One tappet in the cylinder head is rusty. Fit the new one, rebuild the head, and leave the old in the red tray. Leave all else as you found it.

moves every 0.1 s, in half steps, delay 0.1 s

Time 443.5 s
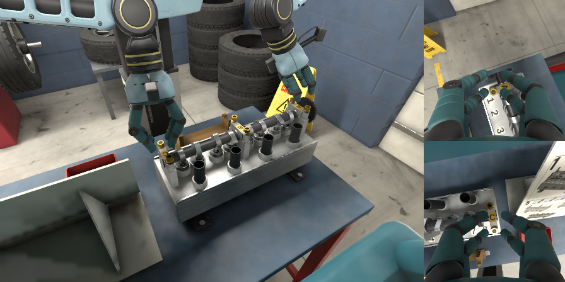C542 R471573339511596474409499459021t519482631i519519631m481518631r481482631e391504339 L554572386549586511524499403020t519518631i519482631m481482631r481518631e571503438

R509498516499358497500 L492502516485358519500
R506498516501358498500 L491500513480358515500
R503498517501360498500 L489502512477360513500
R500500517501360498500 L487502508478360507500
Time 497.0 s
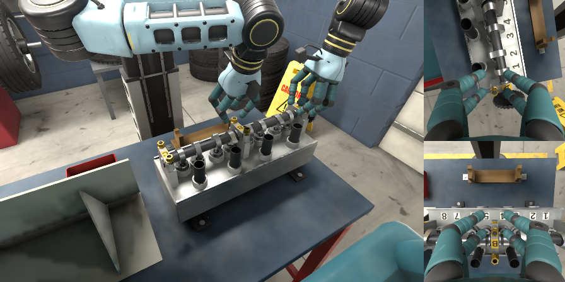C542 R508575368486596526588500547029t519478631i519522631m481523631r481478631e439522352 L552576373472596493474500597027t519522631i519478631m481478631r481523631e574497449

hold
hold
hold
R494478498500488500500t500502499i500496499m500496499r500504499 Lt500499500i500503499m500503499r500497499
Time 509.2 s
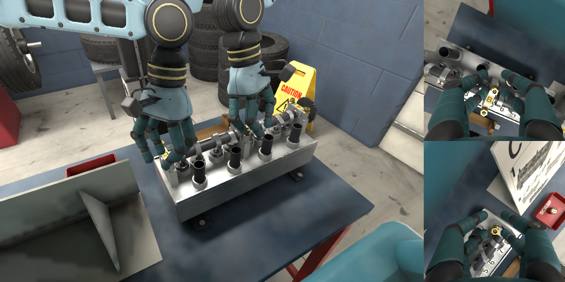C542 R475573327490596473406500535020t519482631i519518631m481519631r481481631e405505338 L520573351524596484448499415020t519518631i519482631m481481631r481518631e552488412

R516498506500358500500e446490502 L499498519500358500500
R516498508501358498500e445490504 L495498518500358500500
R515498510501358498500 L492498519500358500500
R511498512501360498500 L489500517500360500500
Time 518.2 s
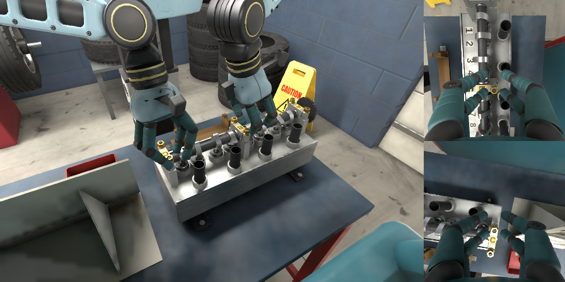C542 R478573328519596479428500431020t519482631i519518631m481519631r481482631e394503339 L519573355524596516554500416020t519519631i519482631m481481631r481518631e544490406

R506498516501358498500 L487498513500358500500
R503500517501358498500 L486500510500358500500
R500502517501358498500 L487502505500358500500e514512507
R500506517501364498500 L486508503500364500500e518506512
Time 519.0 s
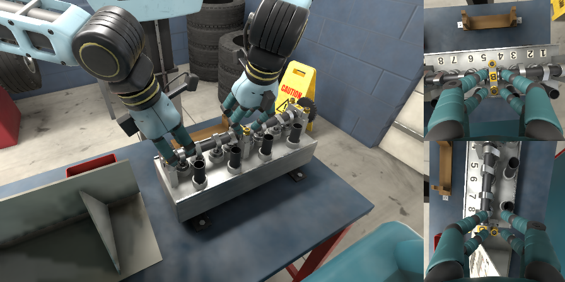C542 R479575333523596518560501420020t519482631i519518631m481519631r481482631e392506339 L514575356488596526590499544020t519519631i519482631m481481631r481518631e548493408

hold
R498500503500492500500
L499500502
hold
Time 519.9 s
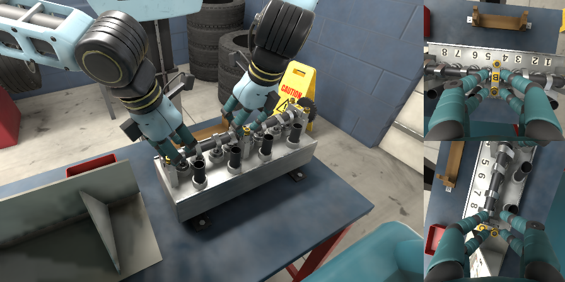C542 R479575334521596521570500428016t519484631i519516631m481517631r481484631e394507339 L514575356484596525584500554015t519516631i519484631m481484631r481516631e549494409

R501500503499502502500t500504500i500496500m500496500r500504500 Lt500496500i500504500r500496500
Rt500504500i500497500m500496500r500504500 L499500504500502500500t500499499i500502499m500503498r500498499
R501500503500504500500t500501500i500499500m500501500r500501500 L499500504500504500500t500495497i500508496m500510495r500491496
R502498501500508500500t500503499i500494498m500494498r500506498 L501500503500508500500t500491496i500514493m500517492r500484493
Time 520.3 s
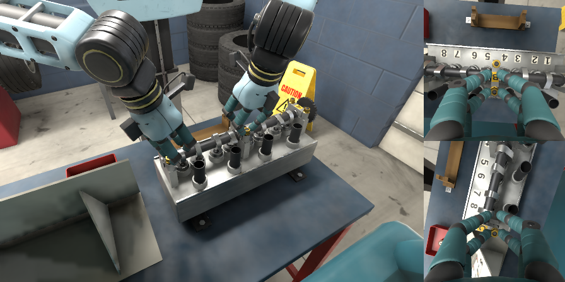C542 R479575334521596520569501428006t519489631i519511631m481514631r481487631e394507339 L514575356485596525585500552006t519511631i519489631m481487632r481514631e549494409

R500498500500518500500t500507497i500487494m500487495r500514494 L502498504500518500500t500488494i500518490m500522489r500479490
R501498498498534499500t500511494i500481490m500480491r500520490 L504498505500534500500i500516491m500523488r500479489
R503498495498568499500t500509495i500485492 L508498506500572500500t500497499i500507497m500514494r500487495
R504498491498602499500t500502499i500496498m500491496r500510496e482486502 L513498506500608500500t500504502i500496502m500504499r500497499
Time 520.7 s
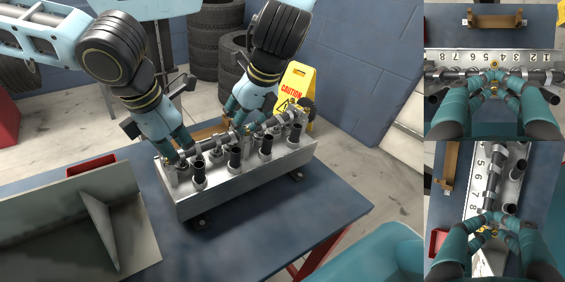C542 R479575334522596519562501422000t519493629i519504629m481512630r481488631e393506339 L514576356487596526590500544000t519506628i519495628m481489631r481512630e548494408

R503498488500626500500t500497501i500503501m500498499r500503499 L515498503500634500500t500505502i500495502r500498499
R502498487500638500500t500497501 L516498501499646497500
R499500487500642500500 L517500497499650497500t500499499i500502499m500509496r500493497
R496498488498642499500t500501500i500498499m500493498r500508497 L516500494499650497500t500492496i500512494m500518492r500484493
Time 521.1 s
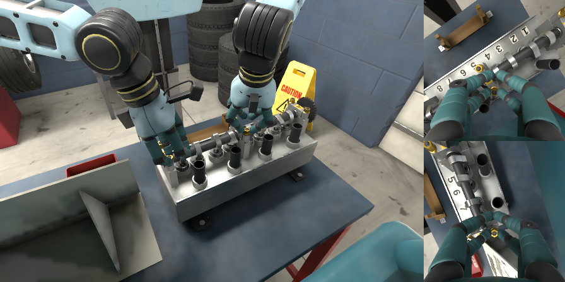C542 R480575331528596501504500400000t519491630i519506629m481513631r481487631e390504340 L517576357505596529598501479003t519511630i519491629m481487631r481513631e544494405

R493498488498642499500t500508497i500489494m500484493r500517492 L514500490501650498500t500487494i500518490m500524487r500477489
R491498489498642499500t500513494i500482490m500478489r500524488 L511498488501652498500r500478489
R488498492498644499500r500523488e545500494 L507498486500652500500t500497498i500505497m500515493r500487494
R487498494498644499500t500504498i500493496m500487494r500515493 L505498486500652500500t500504502i500496502m500505498r500497499e523476520
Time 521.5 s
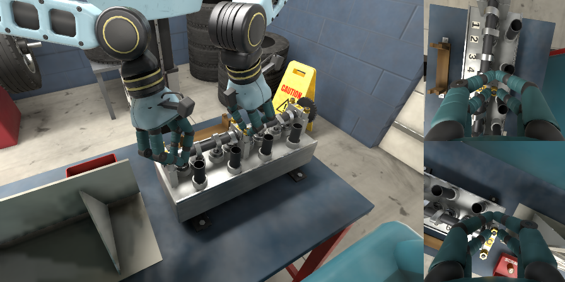C542 R479575328521596481432500427000t519493629i519504628m481512630r481488631e393504339 L520576355525596514549500413000t519507628i519496627m481488631r481511630e544492405

R485498497498644499500t500497501i500503501m500497499r500505498 L500498486500650500500t500505502i500494502m500505498r500498499e528474526
R486498500500642500500t500496501i500505501m500498499r500504498 L497498486500650500500i500495502
R485498504499642502500i500504501 L492500487500650500500t500496498i500505497m500514494r500489495
R486500507499642502500t500501500i500498500m500494498r500508497 L491498489500650500500t500489494i500515492m500522489r500480490
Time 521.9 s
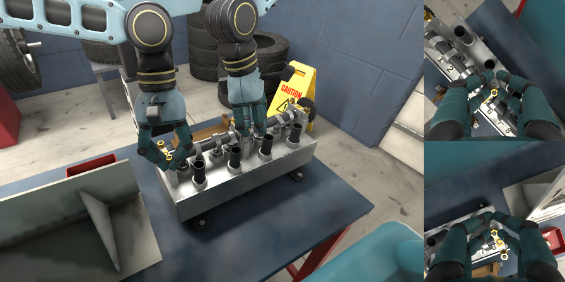C542 R476575327501596471400501499000t519491630i519506628m481513631r481487631e401505338 L520576351527596490466500406003t519511630i519491629m481487631r481513630e548488409

R486500510499642502500t500508497i500488495m500484493r500517493 L487500491500650500500t500488494i500518491m500524488r500478489
R487498513499642502500t500513494i500482490m500478488r500523488 L484498494499650502500t500493497i500510495m500520491r500482492e541502540
R489498517499642502500 L482498498499652502500t500501501i500500501m500510496r500491497
R490498518499642502500t500504498i500494497m500486494r500514494 L483498500499652502500t500505502i500494502m500504498r500497499
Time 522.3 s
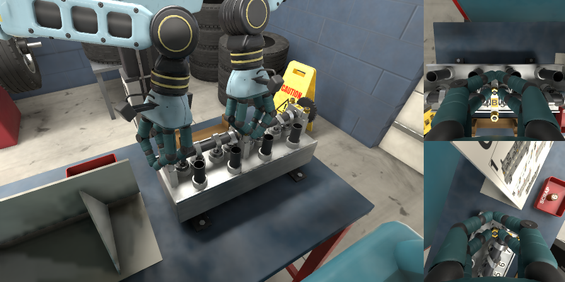C542 R473575328480596480430500571000t519492629i519504628m481513630r481489630e409508339 L518576349511596474407501464000t519507628i519496627m481489630r481512630e555487415

R495498518499642502500t500497501i500504502m500497499r500504499 L482498505499652502500i500494502m500504499r500497499
R499498519500642500500t500496501i500505502m500498499r500503499 L484500509499650502500
R502500518500642500500m500497499 L485500512499650502500t500495498i500506497m500513495r500488495
R505500518500642500500t500501500i500499499m500493497r500508497 L488500514499650502500t500489495i500516492m500521489r500479490
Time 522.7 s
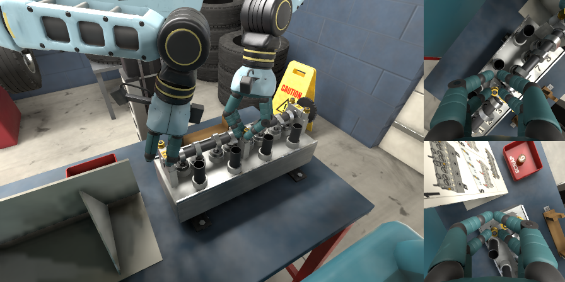C542 R472575331471596501503500600000t519490629i519506629m481513631r481487631e412512340 L514576349487596475412500547004t519512630i519491629m481488631r481514631e560490421

R506500516500642500500t500508497i500489494m500484493r500517492 L490500518501652503500t500487495i500518491m500523488r500477489
R509500516500642500500t500513494i500482490m500478489r500524488 L493498517501644503500t500493497i500510495m500519490r500481491
R511500512500642500500r500523488e465510498 L496498514501606503500t500501500i500500501m500509496r500491496
R513498509502634501500t500503498i500494497m500487494r500514493e472504498 Lt500505502i500494503m500503499r500497499e488510485
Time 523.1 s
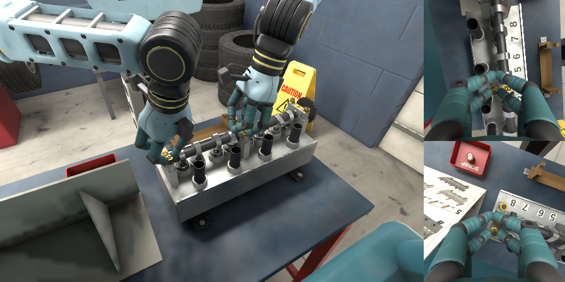C542 R473575334481596521574500567000t519493629i519504627m481512630r481488631e409515340 L512576352473596493476500597000t519507628i519496627m481489631r481513630e561498420

R510498507502596501500t500496501i500504502m500497499r500504498e471506500 Li500494502
R506498506502554501500i500505502m500498499r500503498
Rt500497501r500504499 Lt500495498i500506497m500512495r500488495
Rt500501500i500499500m500493498r500508497 Lt500489495i500516492m500521490r500479491
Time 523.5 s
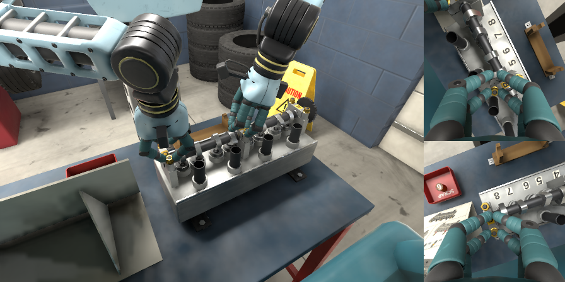C542 R475575335495596529599501514000t519490629i519506628m481513630r481487631e404516340 L512576353471596501501500600005t519511630i519491629m481488631r481514631e560500419

Rt500508497i500489495m500484493r500517493 Lt500488494i500518491m500523488r500477489
Rt500513494i500482490m500478489r500523488 Lt500494497i500510495m500519490r500481491
Ri500484491 Lt500501500i500499500m500509496r500491496
Rt500507496i500489493m500482491r500520490 Lt500502501i500498501m500507497r500493497
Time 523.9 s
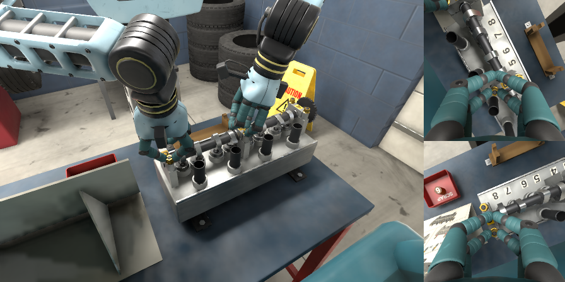C542 R475575335496596529599501511000t519492628i519504627m481512630r481488630e404517340 L512576353471596501501500600000t519507628i519496627m481489631r481513630e560500419

Rt500499500i500499499m500490496r500511496 Lt500506502i500493503m500502499r500497499
R499498502498498499500t500491503i500511503m500502500r500499500 Lt500510502i500488503m500496500r500503500
Rt500487503i500517504m500506501r500494501 Lt500510502i500487503m500493500r500505500
Rt500490502i500515503m500507501r500493500 L501496503500498500500m500493500
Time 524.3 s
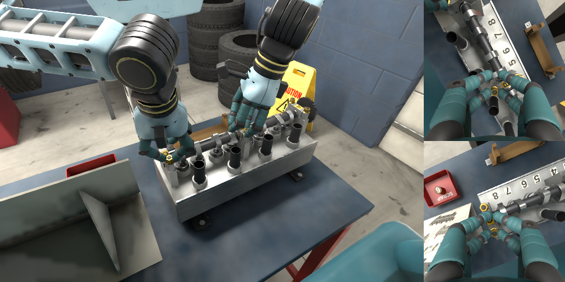C542 R475575335496596529599500511004t519488630i519508628m481513630r481487631e404517340 L512576353471596501501500600011t519515630i519488630m481487631r481515631e560500418

R499496502500496500500i500509502r500494500 L499494502500494500500i500495501m500496500
R499492502500486500500t500499500m500502500r500497500 L499492502500484500500
R496488502500468500500i500501500r500499500 L498490499500468500500t500499500
R493486500500440500500t500501500r500501500 L501488496500442500500i500501500e508476513
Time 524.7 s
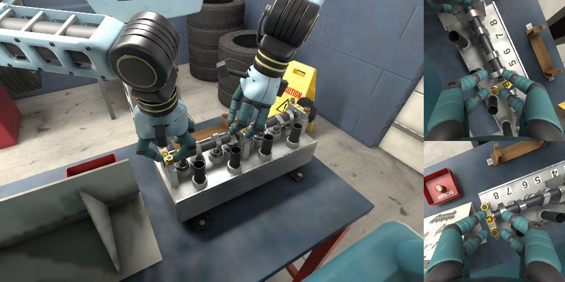C542 R475575335495596529599500516023t519480631i519520631m481518631r481481631e404516340 L512575352471596499496500600022t519520631i519481631m481482631r481518631e560499419

R489488498500408500500i500499500 L504488493500410500500
R488490497500382500500t500501500 L507490490498382499500
R487494494500368500500 L508494491500368500500
R490496491500362500500 L510496492499360502500
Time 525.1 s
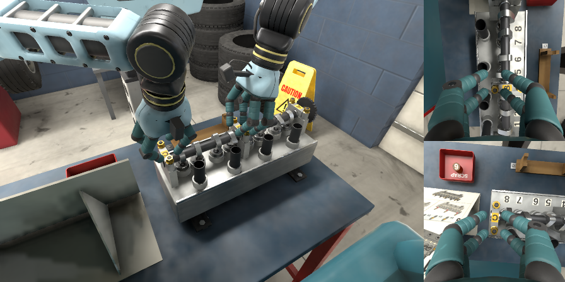C542 R473573334482596523578500562022t519481631i519519631m481518631r481482631e408515340 L513574350476596485448500585020t519518631i519482631m481482631r481519631e561495421

R492498487499358502500 L511498495499358502500
R493498486499358502500 L512498496497358501500e475456480
R497498486499358502500 L513498499497358501500e465464469
R500498486500358500500 L513498502498358499500e461472464
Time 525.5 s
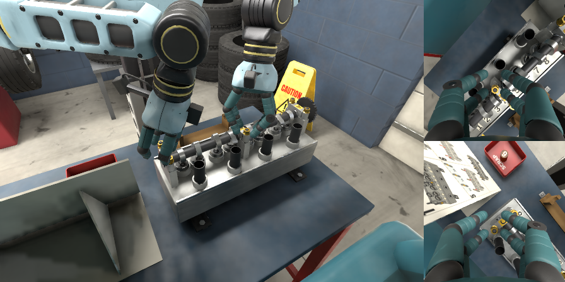C542 R472573331471596503510500599021t519481631i519519631m481518631r481482631e412512340 L516573349493596472403500523020t519518631i519482631m481482631r481519631e560488421

R503498488500358500500 L512498503500358500500e457484459
R506498487500360500500 L513498506498358499500e456490458
R508498491500360500500 L512498511498358499500e456500458
R510498492500360500500 L510498514498358499500e456504461
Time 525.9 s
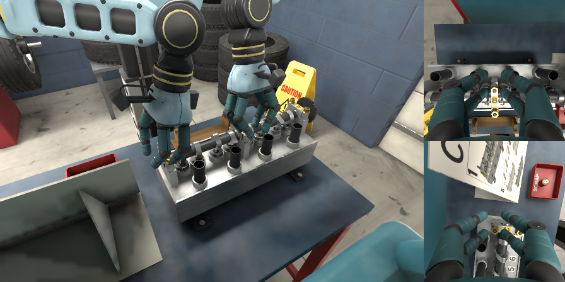C542 R473573328478596482436500577021t519481631i519519631m481518631r481482631e410508339 L519573349515596476416500446020t519518631i519482631m481482631r481519631e554484415

R512498496500358500500 L506498516500358500500e456510461
R513500499498358499500 L503498517500358500500
R516498501498358499500 L500498517500358500500
R514498505500358500500 L499498519501358498500
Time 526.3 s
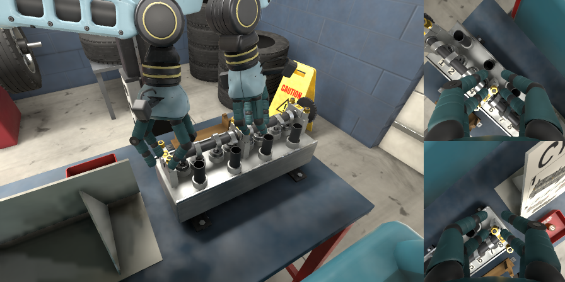C542 R475573327498596471400500507021t519481631i519519631m481518631r481482631e403506338 L520573352528596494480500402020t519518631i519482631m481482631r481519631e547484409

R514498507500358500500 L495500521501358498500
R514498512500360500500e453488505 L492500519500358500500
R513498513501360498500 L489500517500358500500
R510498514501360498500 L488498514500360500500
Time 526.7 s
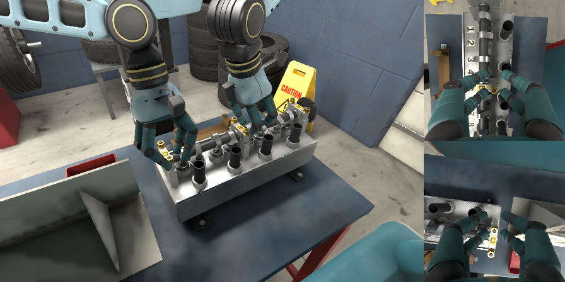C542 R478573328519596478425499434021t519481631i519519631m481518631r481482631e394504339 L519573355524596516557500418020t519518631i519482631m481482631r481519631e543488406

R506498516501358498500 L488500511500360500500
R503500517501358498500 L487500508500360500500
R502502518501358498500 L485504504500358500500
R500506517501366498500 L486506503500366500500e520508513
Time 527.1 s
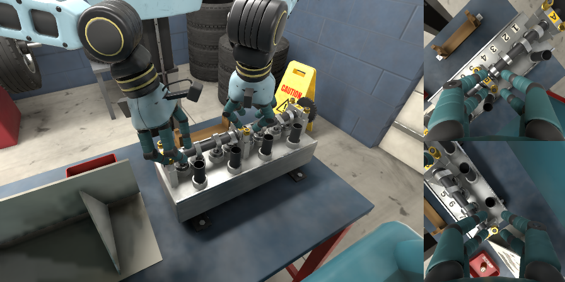C542 R479573331528596499495500400021t519481631i519519631m481518631r481482631e390504340 L517573357505596528599500483020t519518631i519482631m481482631r481519631e544491405

R499510516501380498500 L487510501502380501500e518506512
R497512512501404498500 L491512499502404501500
R496508509501434498500 L493508500500434500500
R497504508501462498500 L496504502499462502500
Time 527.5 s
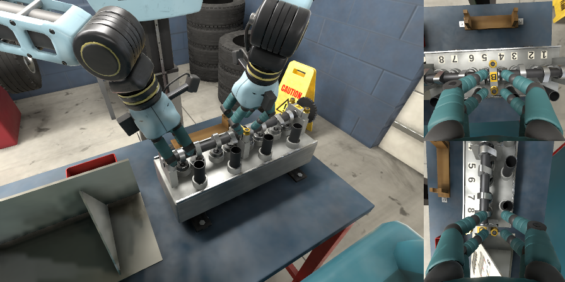C542 R479575333524596517557500418021t519481631i519519631m481518631r481482631e392506339 L514575356487596526588500547020t519518631i519482631m481482631r481519631e547491407

L498502503
R498500503
hold
L499498502500500500500
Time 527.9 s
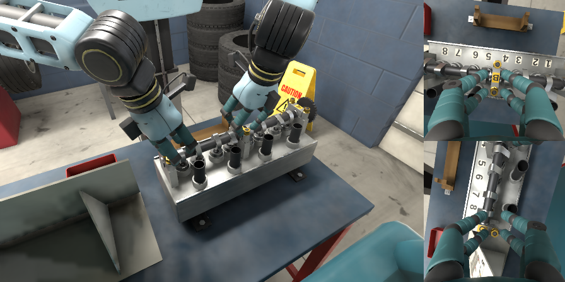C542 R479575334522596520566500425021t519481631i519519631m481518631r481482631e393507339 L514576356483596524582500557020t519518631i519482631m481482631r481519631e548491408

hold
Rt500504500i500496500m500496500r500504500 L501498503t500496500i500504500m500504500r500496500
R499498502500498500500i500495500 L501500503500502500500t500495500
Rt500504500r500505500 L501500503500504500500i500505500m500504500
Rt500504500i500495500m500496500r500505500 L501500503500506500500t500495500i500505500m500504500r500496500
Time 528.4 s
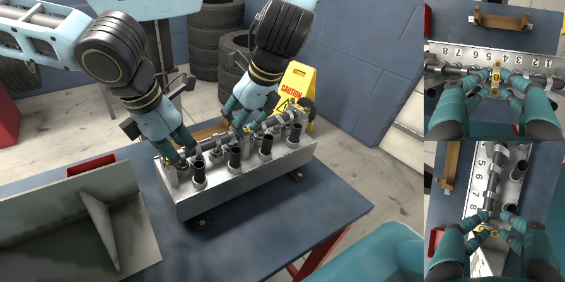C542 R479575334522596520566501425016t519484631i519516631m481516631r481484631e393507339 L514576356483596524583500556015t519515631i519484631m481484631r481516631e548491408

R501500503t500504500i500495500m500496500r500505500 Lt500496500i500504500m500504500r500496500
Rt500504500m500496500r500499500 Li500503500m500504500
R501500503498502499500t500502499i500496498m500496498r500505498 L501498503500502500500t500499499i500502499m500503499r500498499
R501500503498504499500t500506497i500489495m500488495r500513494 L501498503500504500500t500495497i500508496m500509496r500491496
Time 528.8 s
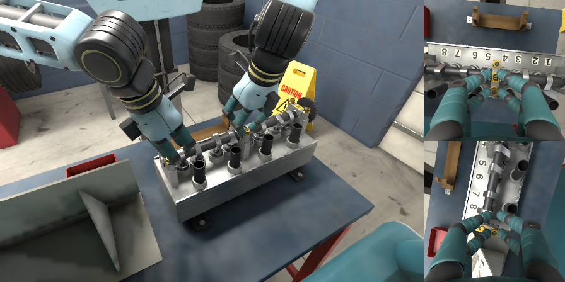C542 R479575334522595520566501425006t519489631i519511631m481513631r481487631e393507339 L514576356484596525584500554005t519511631i519489631m481487631r481514631e548492408

R501500503500506500500t500510494i500483490m500481490r500521489 L499498504500506500500t500491496i500515493m500516493r500484493
R502498501500516500500t500511494i500483490m500479489r500523488 L501498506500516500500t500488494i500518490m500521489r500479490
R503498499500532500500t500507497i500489494m500482491r500520491e498488499 L504498505500532500500t500492496i500513493m500519490r500482491
R503498495499564502500t500499500i500499499m500491496r500510496 L508498506498568499500t500499500i500503499m500509496r500492497
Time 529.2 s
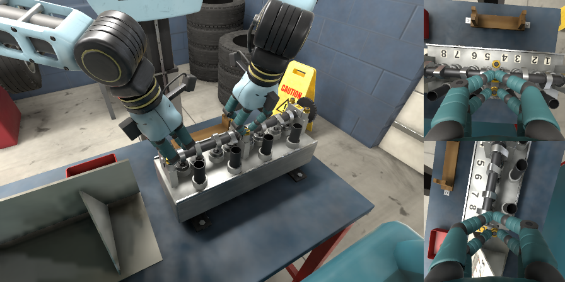C542 R479575334522596519564500424000t519493628i519504628m481512630r481488630e393507339 L514576356485596525585500552000t519507629i519495628m481488631r481512630e548492408

R503498492499598502500t500495502i500506502m500498499r500503499 L511498505498606499500t500504501i500496501m500503498r500498499
R502498489500624500500r500504499 L515498503498632499500m500503499
R502500487498636499500t500499500i500502500m500495498r500507497 L516500501500644500500
R499498487499640497500t500507497i500491496m500485494r500516493 L516500498501650498500t500496499i500506498m500512496r500490496
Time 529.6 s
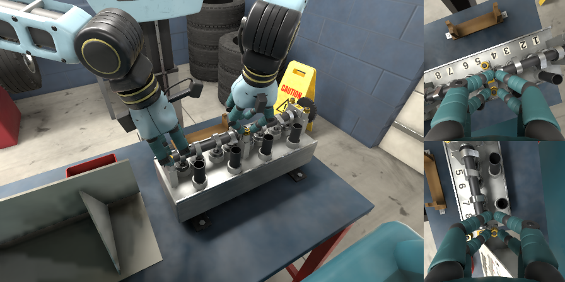C542 R480575332528596507522500403002t519489630i519508629m481513630r481487631e391505339 L516576357498596529600500504000t519509629i519493629m481487631r481513630e545492406

R496500488498640499500t500512494i500482491m500478489r500524488 L515498496501652498500t500490495i500515492m500520490r500481491e486484493
R493498488500640500500i500484492r500523488 L513498492499652497500t500488494i500518490m500523488r500478489e494480498
R491500489500640500500t500503499i500494497m500486494r500516493 L512498489501650498500t500492496i500512493m500520490r500481491e504476508
R488500492498642499500t500496502i500504502m500496499r500505498 L509498487500650500500t500499500i500502499m500510496r500491496e513476513
